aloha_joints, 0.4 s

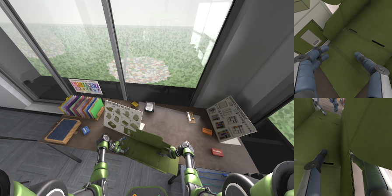R joints 19 0 65 46 -99 -43, 448 -129 40, 49 79 -38, 85 -32 42, 47, tips 0 -51 153, 12 14 147, -12 13 147. L joints 17 4 70 34 -100 -24, 491 182 31, 47 -58 -67, -89 -30 -36, 64, tips 0 37 145, 12 -44 147, -12 -44 147. Torso joints 763. Base. Camera 115 -3 974, 73 -2 -69, -2 -100 0
[0.298, 0.075, 1.224, 0.591, -1.749, -0.419, 0.51, 0.000, 0.037, 0.145, 0.012, -0.044, 0.147, -0.012, -0.044, 0.147, 0.323, 0.003, 1.143, 0.806, -1.722, -0.747, 0.37, 0.000, -0.051, 0.153, 0.012, 0.014, 0.147, -0.012, 0.013, 0.147, 0.763, 0.000, 0.000, 0.000]

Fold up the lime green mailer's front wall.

[0.332, -0.037, 1.347, 0.599, -1.722, -0.371, 0.63, 0.000, 0.053, 0.145, 0.012, -0.044, 0.147, -0.012, -0.044, 0.147, 0.319, -0.004, 1.149, 0.793, -1.706, -0.751, 0.39, 0.000, -0.056, 0.152, 0.012, 0.007, 0.144, -0.012, 0.013, 0.146, 0.762, 0.000, 0.000, 0.000]
